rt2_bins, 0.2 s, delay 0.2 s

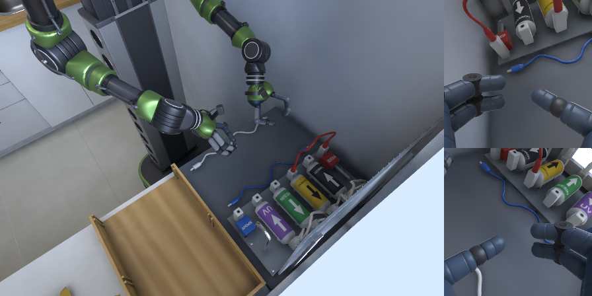R 408 -19 109, 71 38 -60, 65 -68 33, 26, tips 0 -22 130, 12 21 130, -12 21 130. L 444 161 101, 83 5 -56, -26 -85 -46, 26, tips 0 22 130, 12 -21 131, -12 -21 130. Base. Camera 744 -357 808, -42 36 -83, 69 72 -4

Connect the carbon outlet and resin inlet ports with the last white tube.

0 112 110 120 98 147 138 203 128 128 128 128 128 128 128 128 128 111 130 121 142 163 105 202 128 128 128 128 128 128 128 128 128 128 128 128
